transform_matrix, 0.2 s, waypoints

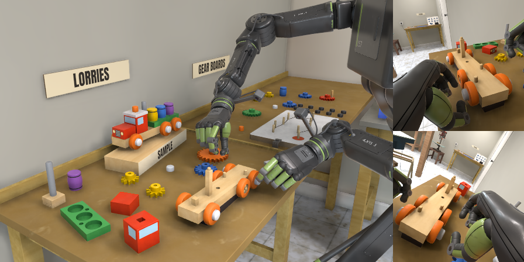R 476 140 866, -5 46 -89, 40 82 40, 15, tips 17 25 107, 17 68 108, 6 43 74, -10 40 66, -22 39 59. L 371 204 830, 65 -5 -76, -48 -80 -36, 15, tips 17 -25 106, 17 -68 108, 6 -43 74, -10 -40 66, -22 -39 59. Base. Camera 471 1007 1244, 7 -94 -34, -100 -7 1
right matrix: -0.914 0.403 -0.049 0.476 0.337 0.822 0.460 0.140 0.225 0.404 -0.887 0.866; gripper: 0.015; thumb: 0.017 0.025 0.107; index: 0.017 0.068 0.108; middle: 0.006 0.043 0.074; ring: -0.010 0.040 0.066; little: -0.022 0.039 0.059
left matrix: 0.587 -0.480 0.652 0.371 -0.596 -0.801 -0.053 0.204 0.548 -0.357 -0.756 0.830; gripper: 0.015; thumb: 0.017 -0.025 0.106; index: 0.017 -0.068 0.108; middle: 0.006 -0.043 0.074; ring: -0.010 -0.040 0.066; little: -0.022 -0.039 0.059
base: 0.000 0.000 0.000

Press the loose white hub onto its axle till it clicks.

right matrix: -0.913 0.407 -0.038 0.477 0.345 0.818 0.460 0.141 0.218 0.407 -0.887 0.867; ring: -0.010 0.041 0.066; little: -0.021 0.039 0.059
left matrix: 0.586 -0.480 0.652 0.371 -0.596 -0.801 -0.053 0.204 0.548 -0.358 -0.756 0.830; gripper: 0.016; thumb: 0.017 -0.026 0.106; ring: -0.010 -0.040 0.065; little: -0.021 -0.039 0.059
